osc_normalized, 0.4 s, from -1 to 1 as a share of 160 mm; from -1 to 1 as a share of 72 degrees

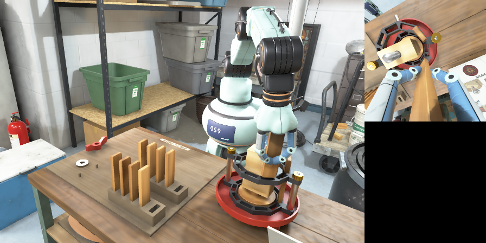R 529 371 218, -13 6 -99, 81 58 -7, 6, tips 0 -16 147, 5 6 144, -6 6 144. Base. Camera 1121 528 549, -74 -54 -39, -60 80 4

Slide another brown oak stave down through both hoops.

[-0.039, -0.031, -0.030, 0.009, -0.022, -0.006, 1.00, 0.000, 0.000, 0.000, 0.000, 0.000, 0.000, 0.000, 0.000, 0.000, 0.000, 0.000, 0.000]
